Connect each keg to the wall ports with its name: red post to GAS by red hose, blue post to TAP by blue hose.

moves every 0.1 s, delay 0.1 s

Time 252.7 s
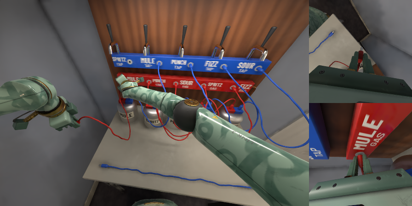C543 R449588393459531586550586492015e524558299 L414595315490597522448476582014e365541257

hold
hold
R502499508502500500500
R503498503501500500500
R502498501
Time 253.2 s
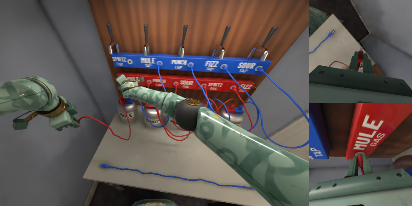C543 R450588392459531586550586493015e526558299 L414595315491597522448477582015e366541256

R502498500
hold
R501498500501501500500
hold
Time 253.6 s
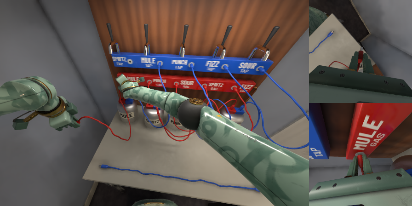C544 R450588391459531586550586493015e529558299 L414595315491597521448477582014e366541255

hold
R500499500500500500500
hold
hold
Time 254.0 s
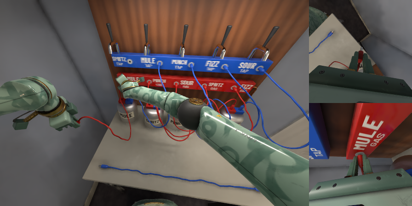C543 R449588391458531585550586493015e529558299 L414595315491597521448477582014e366541255

hold
hold
R501499499500500500510
R501499499500500500506
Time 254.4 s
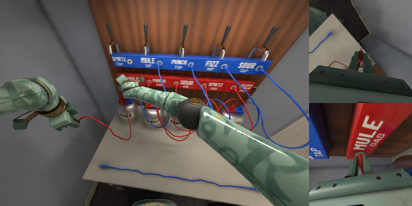C543 R449588391458531585550586493017e528558299 L414595315490597521448477582015e365541255

R500500500
hold
R500499498501501500500
R500498495
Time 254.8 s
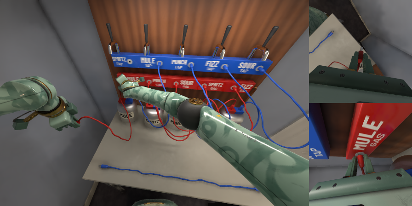C544 R450588391458531585550586493021e528558299 L414595315491597521448477582014e366541255

R500499495501501500479
R500499497
hold
hold
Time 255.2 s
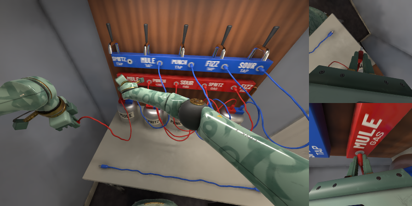C544 R450588390459531586550586493015e529559299 L414595315491597521448477582014e366541255

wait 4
R500499502
R500499505
R499499509502502500500
R499500511503504500500
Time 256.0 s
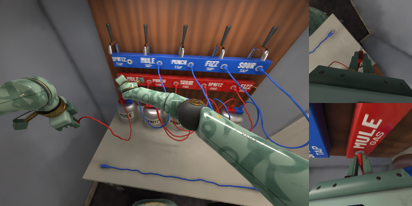C543 R449588391459531586550586493015e528558300 L414595315490597522448477582014e365541256

R500499512501499501500
R501499514499494501500
R500499514501498500500
R500499511503503500500
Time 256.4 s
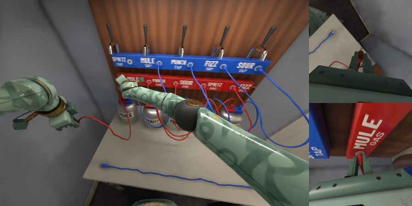C543 R449588392458532585550586493015e526558300 L414595315490597522448476582014e365541256

R500499510503503500500
R500499510502500500500
R501499510
R501499510503501501500
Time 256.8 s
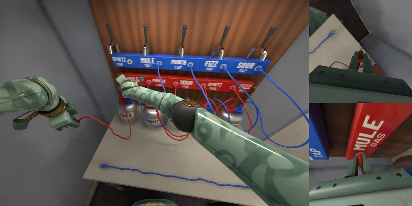C543 R449588393459532586550586492015e523558299 L414595315490597522448476582014e365541257

hold
hold
R501499510502501500500
hold
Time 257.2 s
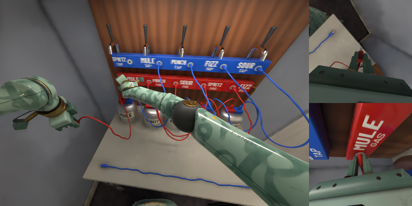C543 R449588393459531586550586493015e524558299 L414595315490597522448476582014e365541256

hold
hold
hold
hold
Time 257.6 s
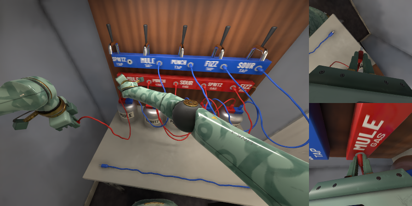C543 R449588393459531586550586492015e524558299 L414595315490597522448477582014e365541256

R500499506
R500498503501500500500
R500498500
R500498499
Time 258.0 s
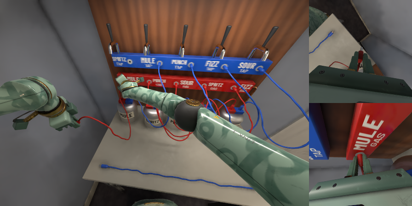C544 R449588392460531586550586492015e527558299 L414595315491597521448477582014e366541255

R500498499
hold
hold
hold
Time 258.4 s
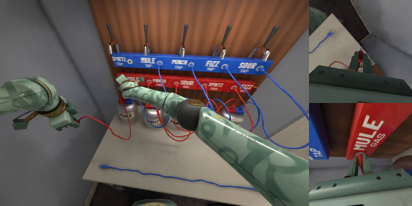C544 R450588391459531586550586493015e527558299 L414595315491597521448477582014e366541255

hold
hold
hold
hold
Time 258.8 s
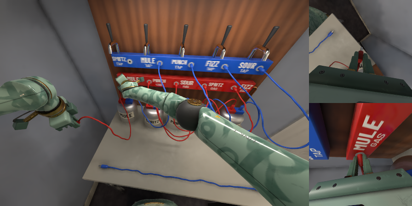C544 R449588392459531586550586493015e527558299 L414595315491597521448477582014e366541255

hold
hold
hold
hold
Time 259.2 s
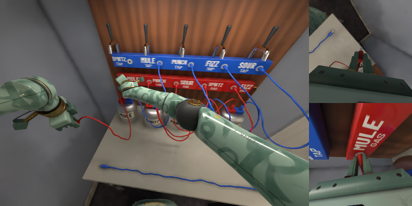C544 R449588392459531586550586493015e527558299 L414595315491597521448477582014e366541255

hold
hold
hold
hold
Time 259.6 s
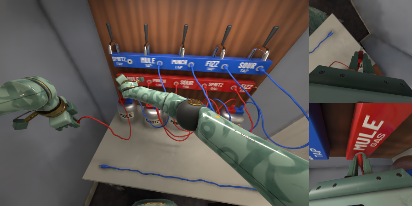C544 R449588391459531586550586493015e527558298 L414595315491597521448477582014e366541255

hold
hold
hold
hold
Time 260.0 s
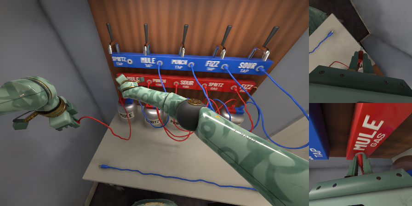C544 R450588391459531586550586493015e527558298 L414595315491597521448477582014e366541255

hold
hold
hold
hold
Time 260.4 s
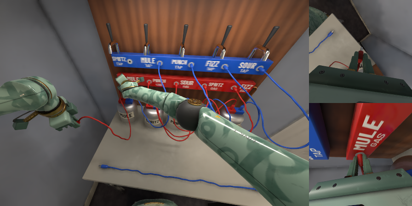C544 R449588392459531586550586493015e527558299 L414595315491597521448477582014e366541255

hold
hold
hold
hold
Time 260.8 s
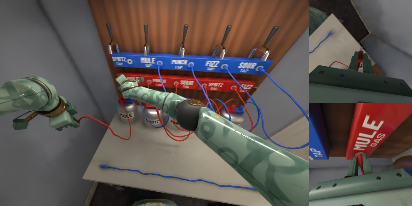C544 R449588392459531586550586493015e527558299 L414595315491597521448477582015e366541255

hold
hold
hold
hold
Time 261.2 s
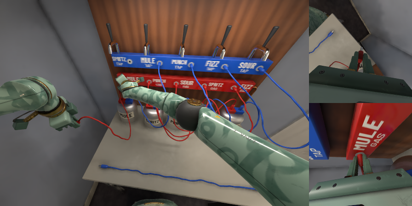C544 R449588391459531586550586493015e527558298 L414595315491597521448477582014e366541255

hold
hold
hold
hold
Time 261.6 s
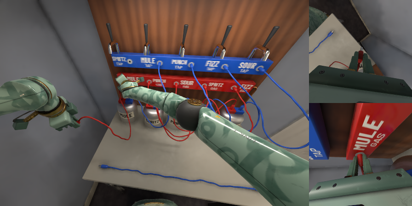C544 R450588391459531586550586493015e527558298 L414595315491597521448477582014e366541255

hold
hold
hold
hold
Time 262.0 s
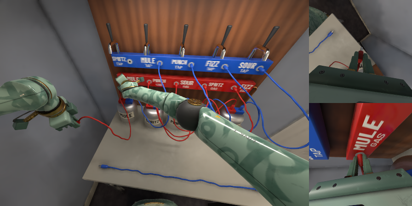C544 R449588391459531586550586493015e527558299 L414595315491597521448477582014e366541255

hold
hold
hold
hold
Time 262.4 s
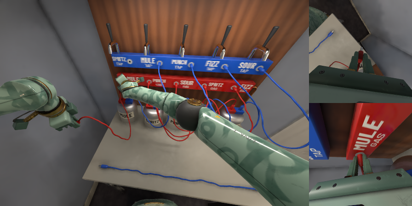C544 R449588392459531586550586493015e527558299 L414595315491597521448477582014e366541255

hold
hold
hold
hold
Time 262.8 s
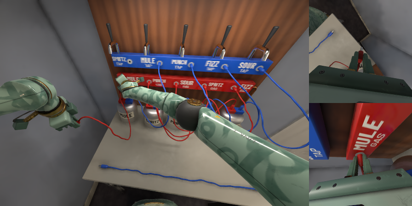C544 R449588391459531586550586493015e527558299 L414595315491597521448477582014e366541255

hold
hold
hold
hold
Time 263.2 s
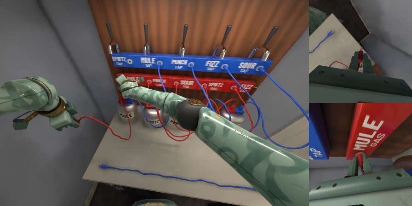C544 R450588391459531586550586493015e527558298 L414595315491597521448477582014e366541255

hold
hold
hold
hold
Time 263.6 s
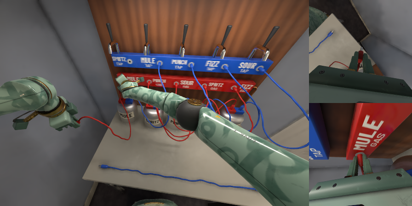C544 R449588391459531586550586493015e527558299 L414595315491597521448477582014e366541255

hold
hold
hold
hold
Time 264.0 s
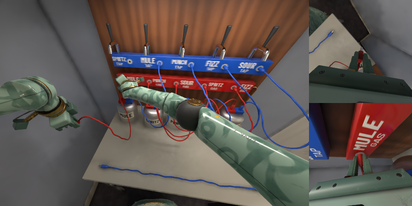C544 R449588392459531586550586493015e527558299 L414595315491597521448477582014e366541255

hold
hold
hold
hold
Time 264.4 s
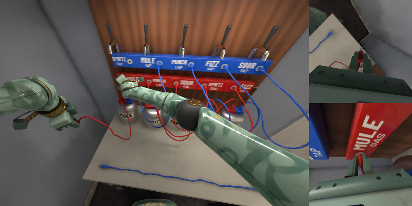C544 R449588392459531586550586493015e527558299 L414595315491597521448477582014e366541255

hold
hold
hold
hold
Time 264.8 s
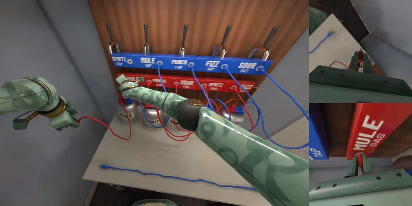C544 R450588391459531586550586493015e527558298 L414595315491597521448477582014e366541255

hold
hold
hold
hold
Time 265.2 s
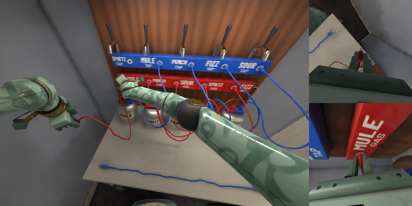C544 R449588391459531586550586493015e527558299 L414595315491597521448477582014e366541255

hold
hold
hold
hold
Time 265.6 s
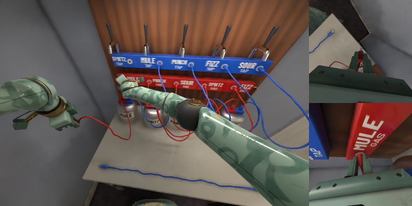C544 R449588392459531586550586493015e527558299 L414595315491597521448477582014e366541255

hold
hold
hold
hold
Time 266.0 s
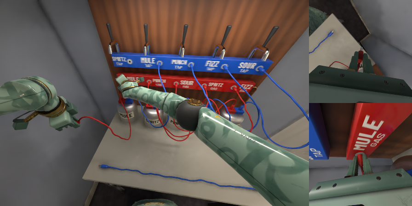C544 R449588392459531586550586493015e527558299 L414595315490597521448477582014e366541255

hold
hold
hold
hold
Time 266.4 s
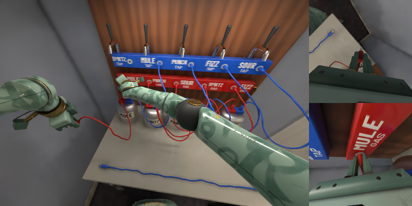C544 R449588391459531586550586493015e527558298 L414595315491597521448477582014e366541255

hold
hold
hold
hold
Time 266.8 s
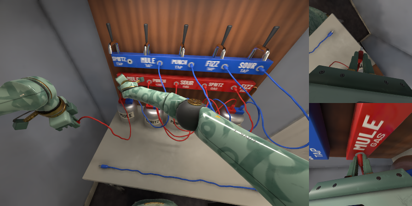C544 R450588391459531586550586493015e527558298 L414595315491597521448477582014e366541255

hold
hold
hold
hold
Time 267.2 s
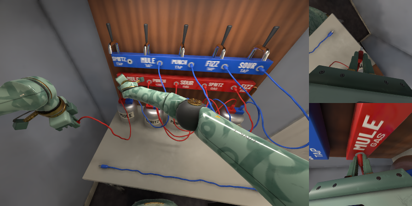C544 R449588392459531586550586493015e527558299 L414595315491597521448477582014e366541255

hold
hold
hold
hold
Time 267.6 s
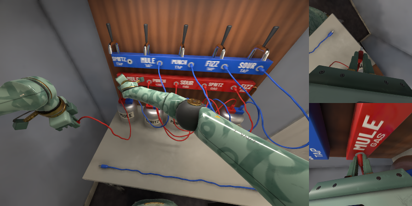C544 R449588392459531586550586493015e527558299 L414595315490597521448477582014e366541255

hold
hold
hold
hold
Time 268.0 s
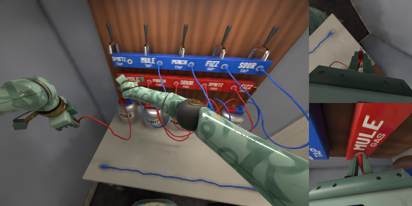C544 R449588391459531586550586493015e527558299 L414595315491597521448477582014e366541255

hold
hold
hold
hold
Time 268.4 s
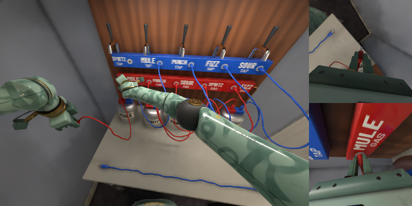C544 R450588391459531586550586493015e528558298 L414595315491597521448477582014e366541255

hold
hold
hold
hold
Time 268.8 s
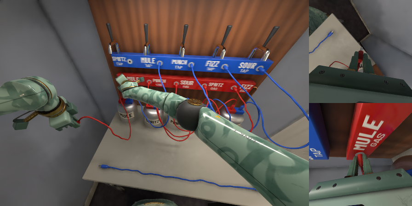C544 R449588391459531586550586493015e527558299 L414595315491597521448477582014e366541255

hold
hold
hold
hold
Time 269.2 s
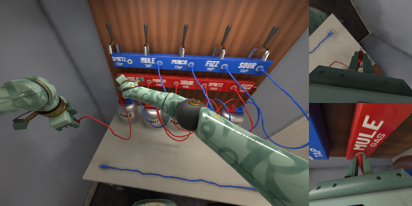C544 R449588392459531586550586493015e527558299 L414595315491597521448477582014e366541255

hold
hold
hold
hold
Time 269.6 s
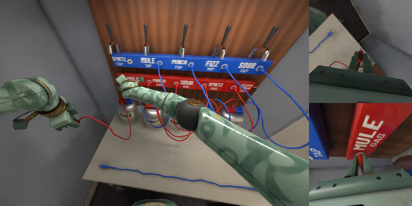C544 R449588391459531586550586493015e527558299 L414595315491597521448477582014e366541255

hold
hold
hold
hold
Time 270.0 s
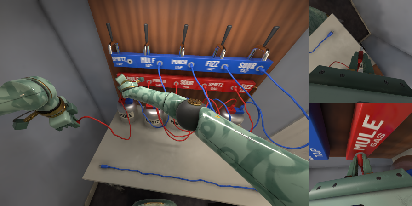C544 R450588391459531586550586492015e528558298 L414595315491597521448477582014e366541255

hold
hold
hold
hold
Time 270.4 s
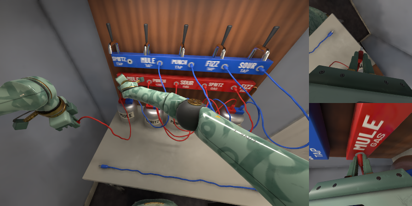C544 R449588391459531586550586493015e527558299 L414595315491597521448477582014e366541255

hold
hold
hold
hold
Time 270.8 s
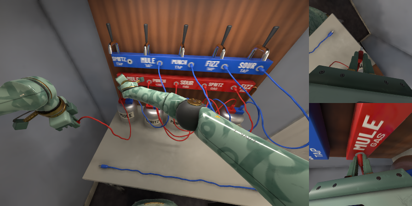C544 R449588392459531586550586493015e527558299 L414595315491597521448477582014e366541255

hold
hold
hold
hold
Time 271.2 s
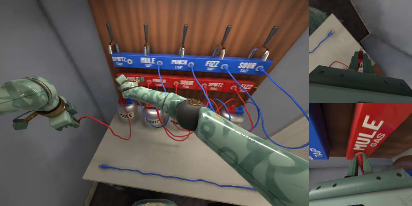C544 R449588391459531586550586493015e527558299 L414595315491597521448477582014e366541255

hold
hold
hold
hold
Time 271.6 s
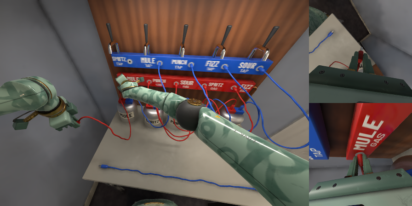C544 R450588391459531586550586492015e527558298 L414595315491597521448477582014e366541255

hold
hold
hold
hold
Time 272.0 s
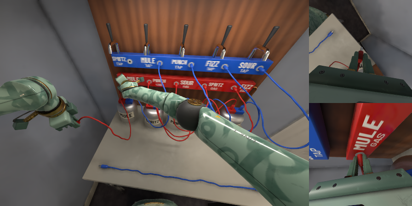C544 R449588391459531586550586493015e527558299 L414595315491597521448477582014e366541255

hold
hold
hold
hold
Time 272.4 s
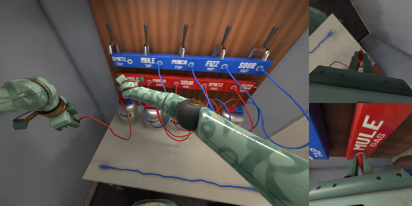C544 R449588392459531586550586493015e527558299 L414595315491597521448477582014e366541255

R500498499501500501512
hold
R501498499501500500500
hold
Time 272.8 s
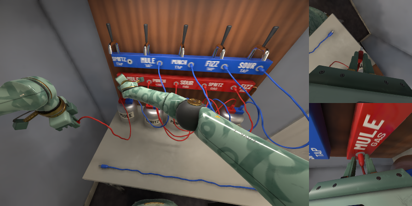C543 R449588391459530586549587493027e527558299 L414595315491597521448477582014e365541255

R502499498
R505497489
R509493480
R510488475499500500500e534501511
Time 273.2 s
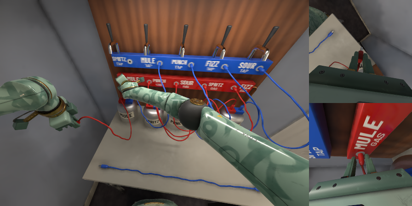C544 R450587390459530586550586493027e531559300 L414595315491597521448477582015e366541255

R508483475496500499500
R504479477492500498500
R503478478486500498500
R508480474480502497500
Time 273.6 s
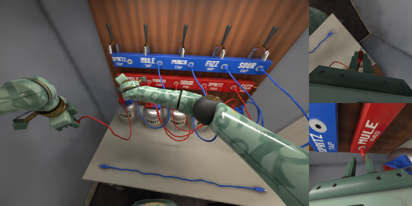C544 R453581380460535584551586488027e542558304 L414595315491597521448477582014e365541255

R515485467475505496500 L502499502500500499500
R519491458475509497500 L507497510501498496500
R519496454478514498500 L513494521503496493500
R518502454480518499500 L520492535506493489500
